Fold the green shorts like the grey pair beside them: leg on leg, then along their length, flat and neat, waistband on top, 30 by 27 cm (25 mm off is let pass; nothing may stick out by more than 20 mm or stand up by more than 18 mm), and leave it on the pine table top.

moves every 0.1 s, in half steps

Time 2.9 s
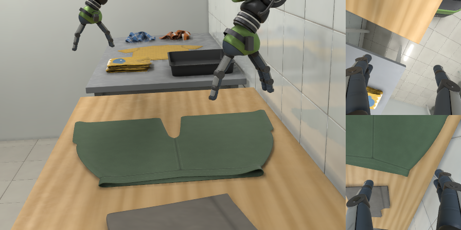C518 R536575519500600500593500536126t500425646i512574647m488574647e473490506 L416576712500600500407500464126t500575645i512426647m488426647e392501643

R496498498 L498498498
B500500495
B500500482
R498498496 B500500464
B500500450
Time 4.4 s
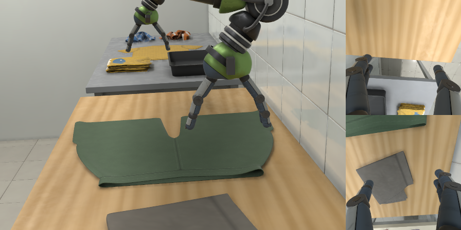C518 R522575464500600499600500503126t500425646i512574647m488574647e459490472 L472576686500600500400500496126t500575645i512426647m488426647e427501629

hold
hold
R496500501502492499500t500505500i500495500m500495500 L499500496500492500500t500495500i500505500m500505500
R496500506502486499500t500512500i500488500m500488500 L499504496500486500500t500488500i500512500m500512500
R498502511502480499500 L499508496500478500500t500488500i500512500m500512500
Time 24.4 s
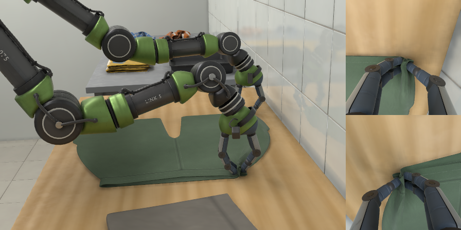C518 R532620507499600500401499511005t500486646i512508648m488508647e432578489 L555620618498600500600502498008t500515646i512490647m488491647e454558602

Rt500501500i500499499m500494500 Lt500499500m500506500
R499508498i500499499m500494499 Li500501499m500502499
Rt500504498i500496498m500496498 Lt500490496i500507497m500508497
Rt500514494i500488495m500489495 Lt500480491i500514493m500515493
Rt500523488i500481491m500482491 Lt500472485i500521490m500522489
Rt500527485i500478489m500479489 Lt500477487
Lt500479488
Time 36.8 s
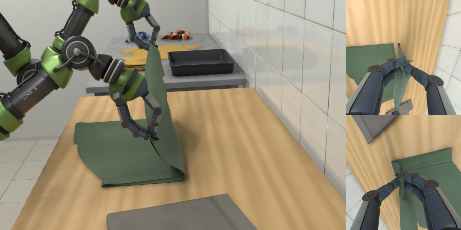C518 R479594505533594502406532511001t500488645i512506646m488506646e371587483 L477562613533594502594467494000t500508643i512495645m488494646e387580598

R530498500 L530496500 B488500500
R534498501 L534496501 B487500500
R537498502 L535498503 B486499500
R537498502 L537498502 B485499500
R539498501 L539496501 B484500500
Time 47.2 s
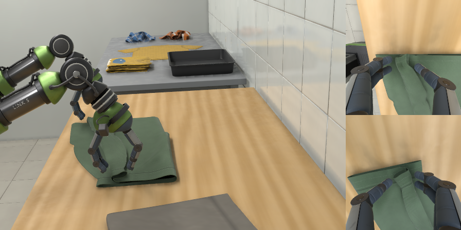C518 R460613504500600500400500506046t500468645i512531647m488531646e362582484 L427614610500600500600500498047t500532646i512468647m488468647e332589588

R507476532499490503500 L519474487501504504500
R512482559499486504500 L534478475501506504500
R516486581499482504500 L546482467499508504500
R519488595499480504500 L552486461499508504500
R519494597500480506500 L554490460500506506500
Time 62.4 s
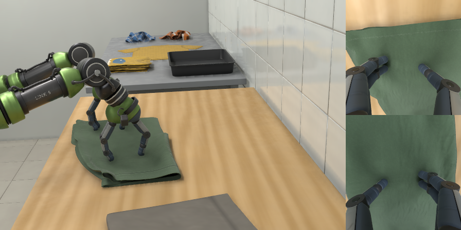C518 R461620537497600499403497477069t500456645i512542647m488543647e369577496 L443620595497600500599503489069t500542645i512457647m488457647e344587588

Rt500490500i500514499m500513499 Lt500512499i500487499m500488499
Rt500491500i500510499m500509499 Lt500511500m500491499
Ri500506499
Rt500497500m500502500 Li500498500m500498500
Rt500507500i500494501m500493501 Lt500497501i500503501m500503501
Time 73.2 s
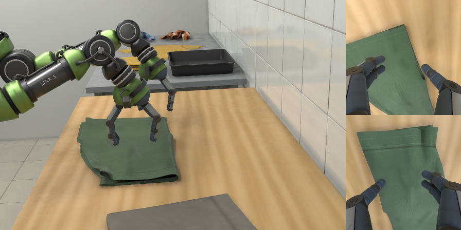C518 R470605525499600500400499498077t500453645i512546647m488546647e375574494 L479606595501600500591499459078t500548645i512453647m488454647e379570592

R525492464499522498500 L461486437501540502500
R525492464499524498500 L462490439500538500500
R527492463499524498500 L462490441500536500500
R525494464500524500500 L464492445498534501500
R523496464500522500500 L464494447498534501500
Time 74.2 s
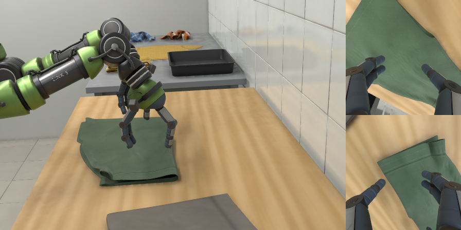C518 R480603512500600500403500526077t500453645i512546647m488546647e382569492 L467604574501600499564499424078t500548645i512453647m488454647e373575586

R505498490
R501498496499502498500
hold
hold
hold
L497500499
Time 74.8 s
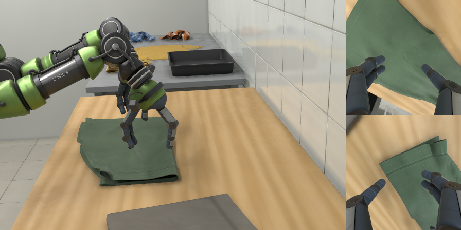C518 R480603512500600500404500527077t500453645i512546647m488546647e383569492 L466603574501600499563499423078t500548645i512453647m488454647e372575586

R495500498 L497500497 B501500500
R492500496 L494500496500502500500 B502500501
R490500495 L492498494 B503501502
R488498491500502500500 L489498493 B504501502
R484498491 L487498492 B505501502
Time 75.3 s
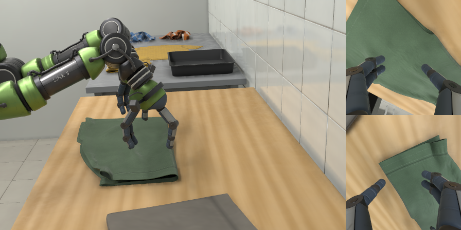C518 R481604512500600500404500527077t500453645i512546647m488546647e383570492 L466604574501600499563499422078t500548645i512453647m488454647e373576586

R481498488 L485498488 B506501503
R478498486 L483498487500502500500 B508501503
R478498484500502500500 L480498486 B509501503
R475500483 L480500484 B509501504
R473498482 L477500482500502500500 B509501505
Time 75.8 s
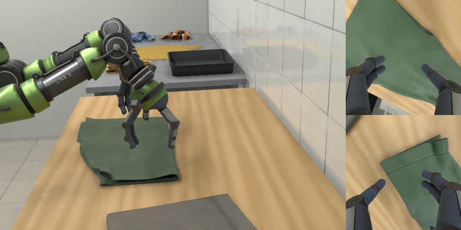C518 R481604512500600500404500527077t500453645i512546647m488546647e384573492 L467604574501600499563499423078t500548645i512453647m488454647e374577587

R466498480500502500500 L473498482 B510502505
R465498478500504500500 L470498480500504500500 B512502505
R463498478 L470498478 B513502505
R463500476 L469500476 B513502505
R460500473501504502500 L467500475500504500500 B513502506
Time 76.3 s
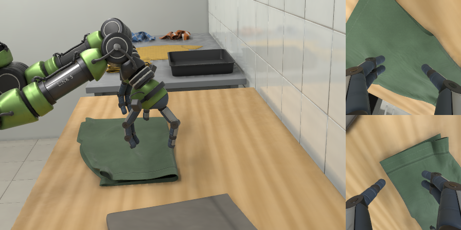C518 R481604512500600500404500527077t500453645i512546647m488546647e386577492 L467604574500600499563499423078t500548645i512453647m488454647e375580588

R458498471 L464498473 B514502506
R456498472500504500500 L463498474500504500500 B515502507
R455498470 L462498472 B515503507
R454500470498504501500 L462500471500504500500 B515503507
R454498470 L461498472 B516503507
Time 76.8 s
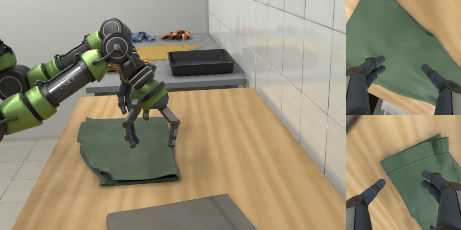C518 R481604513500600500404500527077t500453645i512546647m488546647e388581493 L467604575501600499563499423078t500548645i512453647m488454647e376582590

R450498471500504500500 L461498472500504500500 B517502507
R452498468500504500500 L458500470501504502500 B517502507
R452500468500504500500 L461498469501504502500 B516502507
R450500466500504500500 L458498468500504500500 B516503507
R448498468500504500500 L457498470500504500500 B517503507
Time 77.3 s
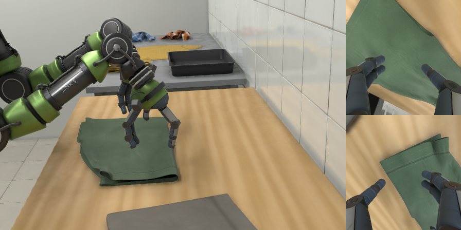C518 R481604513501600500404500527077t500453645i512546647m488546647e389584493 L467603574501600500563499423078t500548645i512453647m488454647e377584592

R448498468500504500500 L458498472500504500500 B517503508
R451498469 L460500471500504500500 B517503508
R451498467500504502500 L460500471500504500500 B516503507
R451498468 L460500468500504500500 B516502507
R452498468500504500500 L460498470500504500500 B516502507
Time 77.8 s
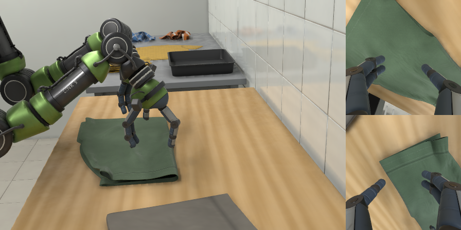C518 R481603513500600501403500526077t500453645i512546647m488546647e391587494 L467604575501600500564499423078t500548645i512453647m488454647e378586594

R452500470500504500500 L460498470498504500500 B516502507
R455500471498504500500 L463498471498504500500 B515502506
R455500473498504500500 L464498473 B514502506
R457498472500504500500 L464500475500504500500 B514503506
R458498474500504500500 L464498475 B513503506
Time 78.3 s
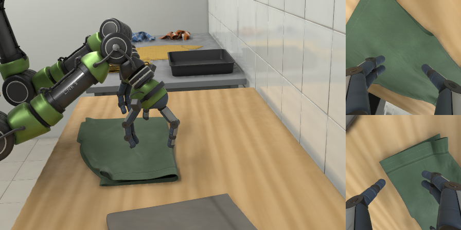C518 R481603513500600500404500527077t500453645i512546647m488546647e391589494 L467603574501600499563499423078t500548645i512453647m488454647e379588597

R460498475 L467500478500504500500 B513502506
R463498477500504500500 L469498477 B512501506
R465500476 L472498479 B511502505
R467500478 L472500481500502500500 B510502504
R468498481500502500500 L472498483 B510501504
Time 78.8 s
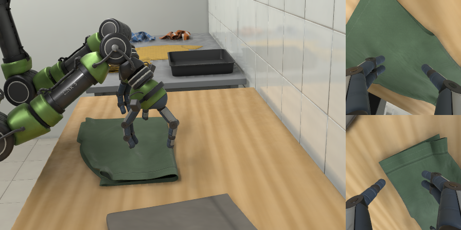C518 R481603513500600501404500527077t500453645i512546647m488546647e391589495 L466603574501600499564499423078t500548645i512453647m488454647e379588600

R473498483 L477500484500502500500 B509501504
R475500484 L479500483500502500500 B508501504
R477498486500502500500 L481500485 B507501503
R480498487 L482498489500502500500 B506501502
R482498489 L486498490 B505501502
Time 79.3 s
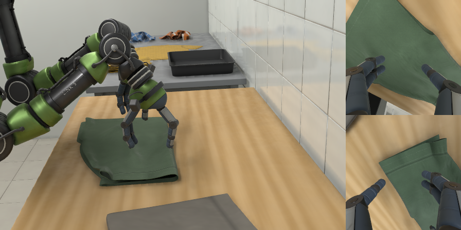C518 R481603512500600501404500527077t500453645i512546647m488546647e391589495 L466604574501600499563499423078t500548645i512453647m488454647e379589601

R487498492 L489498494 B504501502
R489500494 L491498495
L493500497500502500500 B502500501
R493498497 L493498497
hold
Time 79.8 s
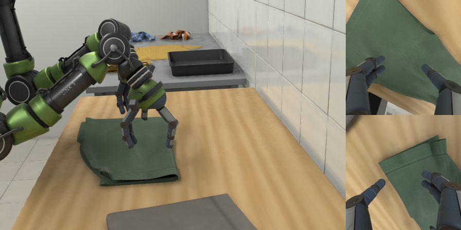C518 R480603512500600501404500526077t500453645i512546647m488546647e390589495 L466603574501600499563499422078t500548645i512453647m488454647e380589602

hold
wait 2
R498500500 L498500500
hold
Re494488499 Le494490501
Re491480497 L498500500e490482502
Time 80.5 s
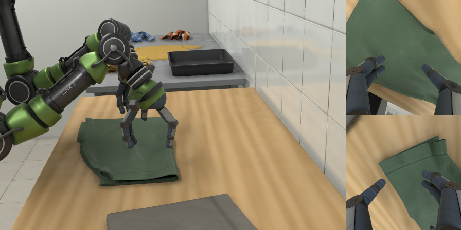C518 R480604512500600501404500526077t500453645i512546647m488546647e390589495 L466604574501600499563499422078t500548645i512453647m488454647e379589602

Re487474496 Le488476502
Re485470496 Le486472502
Re485466494 Le484468503
Re483460495 Le484462503
Re481456495 Le482458503
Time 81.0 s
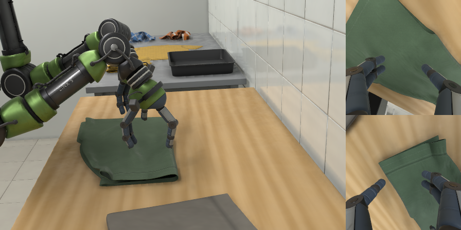C518 R480603512500600501404500526077t500453645i512546647m488546647e387583494 L466603574500600499563499422078t500548645i512453647m488454647e377583602

R498502500e481452495 Le480454503
Re481448495 Le480450503
Re481444495 Le482448503
Re483444495 Le482446503
Re485444494 L498502500e484446503
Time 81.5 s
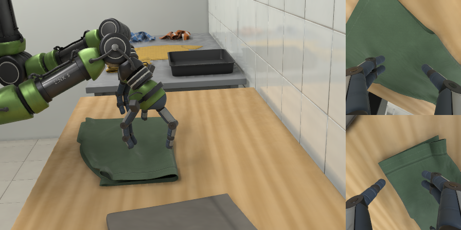C518 R480604512500600501404500526077t500453645i512546647m488546647e384572493 L466604574500600499563499422078t500548645i512453647m488454647e373573603

Re485444496 Le484446503
Re487444496 L498500500e486446502
Re489444496 Le488446502
Re491444497 Le490446502
Re491444497 Le490446502
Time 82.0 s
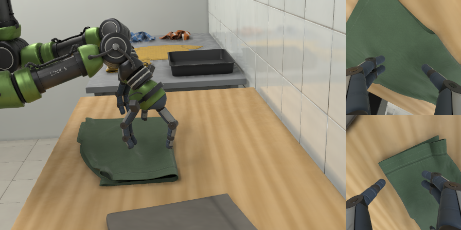C518 R480604512500600501404500526077t500453645i512546647m488546647e381561492 L466604574500600499563499422078t500548645i512453647m488454647e371562604

Re494444499 Le492446501
R498498500e496444499 Le494446501
Re496444499 Le496446501
Re498444498 L498498500e496444501
Re498444500 Le498444500
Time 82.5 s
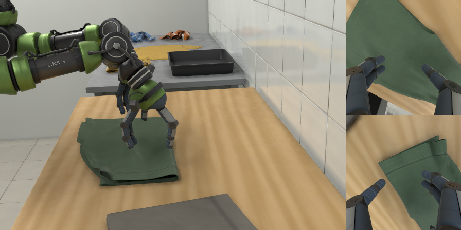C518 R480604512500600500404500526077t500453645i512546647m488546647e380550492 L466604574500600500563499422078t500548645i512453647m488454647e369551604

Re500446500 Le500446500
R498498498e500454500 Le500452500
Re502462500 Le502462500
R498496500e502470500 L498498500e502470500
Re502476500 Le502476500
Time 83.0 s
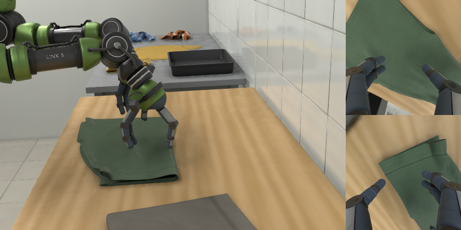C518 R480604512500600500404500526077t500453645i512546647m488546647e380541492 L466604574500600499563499422078t500548645i512453647m488454647e370542604

hold
L498496500
hold
hold
hold
R498498500500506500500t500505500i500495500m500495500 Lt500495500i500504500m500505500
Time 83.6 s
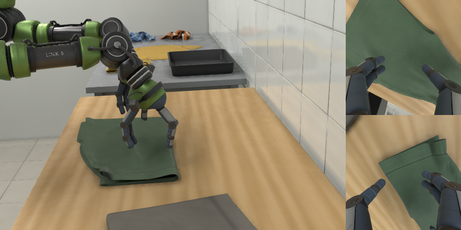C518 R480604512500600501404500526077t500453645i512546647m488546647e380539492 L466603574501600499563499422078t500548645i512453647m488454647e370540604

R498498500500512500500 L498500500500502500500
R498498500498520500500t500505500m500495500 Lt500495500i500504500m500505500
R500498500498526500500t500504500i500495500m500496500 L498500498502504500500t500495500i500505500m500504500
R500498500500534500500t500507500i500495500m500495500 L496498499502506500500t500499500i500501500m500501500
R498500500500540500500t500502500i500497500m500498500 L494498499500506500500t500493500i500505500m500505500
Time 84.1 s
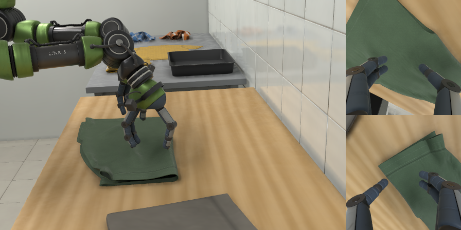C518 R480603512500600500408500539064t500459645i512540647m488540647e382539492 L466604574501600500561500421066t500541645i512459647m488459647e370540604

R498500500500544500500t500506500i500495500m500495500 L494498499500506500500t500499500i500502500m500502500
R498500500500546500500t500498500i500501500m500501500 L491500497500506500500t500494500i500505500m500505500
R498498502500546498500i500501500m500501500 L491500495500506500500t500501500i500501500m500499500
R498498502500546498500t500497500 L489500496500506500500m500499500
R498500500500546498500m500501500 L489498496500506500500
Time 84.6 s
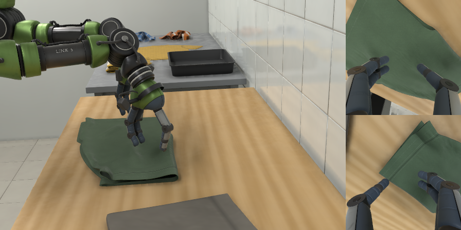C518 R480604512501600500425500566062t500460645i512539647m488539647e386540493 L464604573500600500558500419060t500538645i512462647m488462647e369540604

R498500500500546498500 L489498494500508500500t500502500
R500500502500546498500 L489498492500508500500
R500500502500546498500 L486500490500508500500
R500502500502548498500 L486500490500506500500
R500500500502548498500 L486500488500506500500
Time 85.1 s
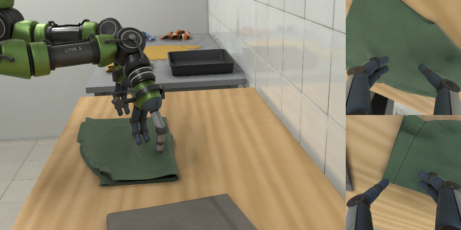C518 R480604512502600500450501587062t500460645i512539647m488539647e391540495 L462604572500600500554500416062t500540645i512462647m488461647e368540604

R500500500502546498500 L484500486500506500500
R500500502501546496500 L484500486500506500500
R500500502501546496500 L483500484500506500500
R500502502501546496500 L485500482500506500500
R500502500503546495500 L485500482500508500500
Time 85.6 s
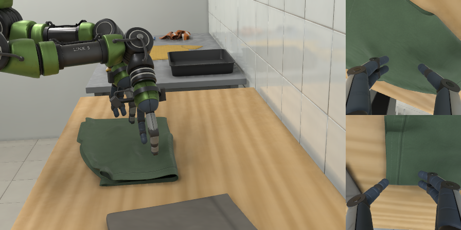C518 R481605513505600500481501598062t500460645i512539647m488539647e395540497 L459604569500600500550500414062t500540645i512462647m488461647e367540604

R500500500503546493500 L485500480
R500500500505546493500 L482500478498508500500
R500500502505546491500 L482500478
R500500502505546491500 L484500476500506500500
R500502502505544491500 L484500474500506500500
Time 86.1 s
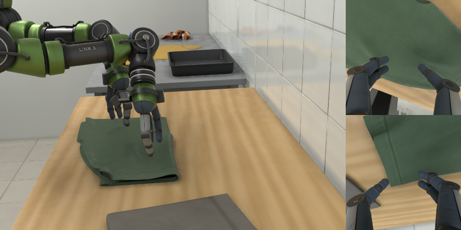C518 R481605513510599501513498599062t500460645i512539647m488539647e398540498 L456604565500600500546500411062t500540645i512462647m488461647e366540605

R502502500507544491500 L486500474500506500500
R502502500506544489500 L486500474500506500500
R502500500508544489500 L485500472500506500500
R500500502508544489500 L485502472500508500500
R502500502510544488500 L485502470
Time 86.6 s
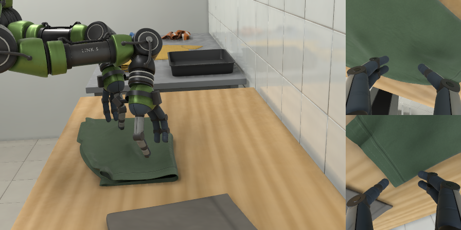C518 R482605513518598501542491590062t500460645i512539647m488539647e399540498 L454605559500600500542500409062t500540645i512462647m488461647e366540605

R502500502510544488500 L487500470500506500500
R502500502510544488500 L487500468500506500500
R502500502512544488500 L489500467500506500500
R502500502513544490500 L489502467498508500500
R502498502513544490500 L489502467
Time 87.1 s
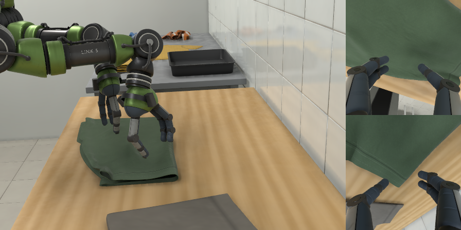C518 R483606513527596502567480572062t500460645i512539647m488539647e398540498 L452605553500600500538500407062t500540645i512462647m488461647e367540605

R504498499515542490500 L490502465500508500500
R504498499515542490500 L490500465500506500500
R504498501515542492500 L492500463500506500500
R504498501515544494500 L492502463500506500500
R504498501515544496500 L494502462500506500500
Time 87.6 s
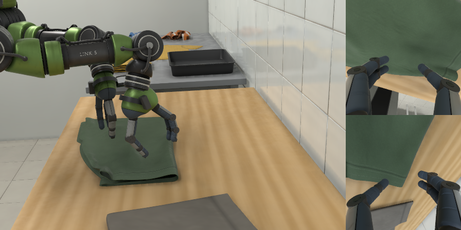C518 R485605513533594502583470546062t500460645i512539647m488539647e398540497 L450606545500600500534500406062t500540645i512462647m488461647e369540604

R504500501517544495500 L496502464500508500500
R504500501518544497500 L498500464
R504500501516544499500 L498502464498506500500
R504498501516542501500 L498502462498506498500
R504498501517542503500 L500502462500508498500
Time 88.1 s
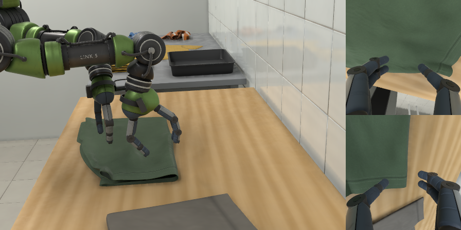C518 R486606514535594502592465515062t500460645i512539647m488539647e398540497 L450606538500600500529500404062t500540645i512462647m488461647e373540602

R506498501517542505500 L500502464500508500500
R507498503515544508500 L500500464500506500500
R507500503515544508500 L501502465500506500500
R505500503514544510500 L501502465500506500500
R504502501514542510500 L501502465500506500500
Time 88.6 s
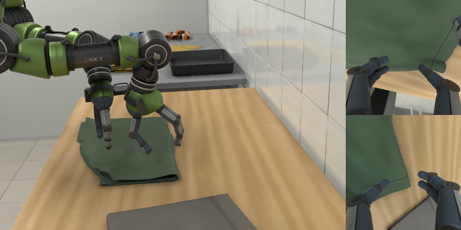C518 R487606514531595502594469483062t500460645i512539647m488539647e401540497 L450607530500600500525500403062t500540645i512462647m488461647e377540598

R504502501512542512500 L501502465498506500500
R506502501512542512500 L501502467498506500500
R506504501510544513500 L501502469500508500500
R504504501510544513500 L501502469
R505504503510544513500 L500502472500506500500
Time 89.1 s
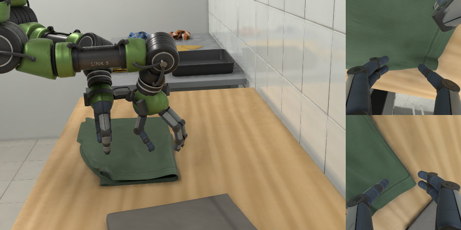C518 R489607514524597501586480453062t500460645i512539647m488539647e405539497 L451607524500600500520500402062t500540645i512462647m488461647e381539595

R504504501508544513500 L500502472500506500500
R505504503508542515500 L500502474500508500500
R504506501506542515500 L500502476
R504504501506542515500 L500502478498506498500
R504504501504544515500 L499502480498506500500
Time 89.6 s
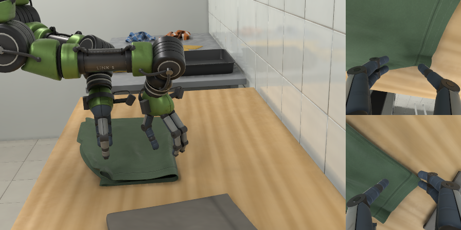C518 R490608514514599501570491429062t500460645i512539647m488539647e408539497 L451608518500600500516500401062t500540645i512462647m488461647e384538591

R505504503504544515500 L499502480498506500500
R503504504503544516500 L499502482500506500500
R502504502502544514500 L499502482500506498500
R502504502502546512500 L499504484500506498500
R502504502501546508500 L498504488500506500500
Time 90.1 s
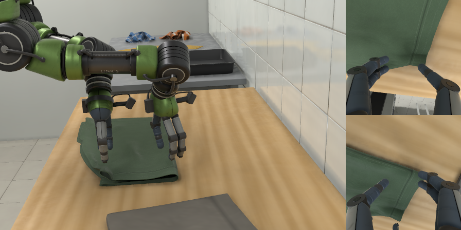C518 R490609515503600500545499411062t500460645i512539647m488539647e411538496 L452609514500600500512500401062t500540645i512462647m488461647e386537589

R500502502501546506500 L498504490500508500500
R500502502501544504500 L499502492500508500500
R500500502500542502500 L499502494
R498500502500538502500 L499502496500506500500
R498500502500530500500
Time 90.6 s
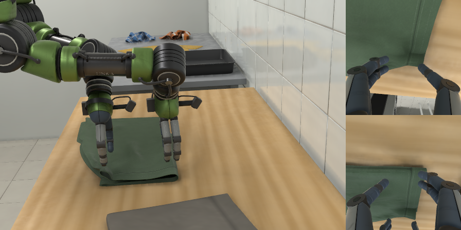C518 R491610515500600500516500401062t500460645i512539647m488539647e408539496 L452610512500600500507500400062t500540645i512462647m488461647e388537587

R496500503500522500500
hold
R498498500
R498498500500502500500
hold
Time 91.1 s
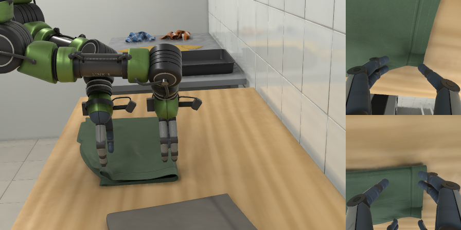C518 R491610515500600500506500400062t500460645i512539647m488539647e407539496 L452610512500600500506500400062t500540645i512462647m488461647e388537587

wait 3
R498498502 L496500503
R499498504
hold
hold
L498500502
hold
hold
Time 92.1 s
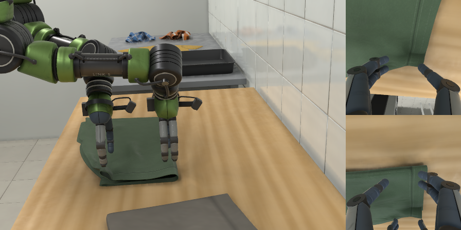C518 R491610515500600500506500400062t500460645i512539647m488539647e407539496 L452610513500600500506500400062t500540645i512462647m488461647e388537587

L498504502
L498510502
L498516500
L498520500
L496522501
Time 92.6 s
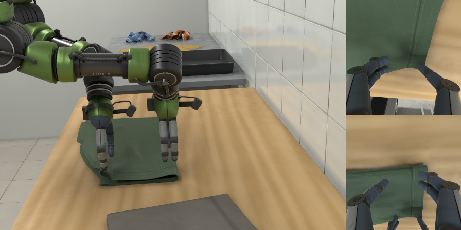C518 R491610515500600500506500400062t500460645i512539647m488539647e407539496 L452613513500600500506500400062t500540645i512462647m488461647e388537587

L496524501502502500500
L498524500
L498524500
L498522500
L496518501
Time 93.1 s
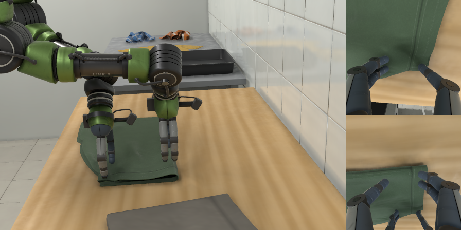C518 R491610515500600500506500400062t500460645i512539647m488539647e407539496 L452618512500600501505501400062t500540645i512462647m488461647e390536585

L496512501
L496506503
hold
L498500502
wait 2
L498500500
L498502500
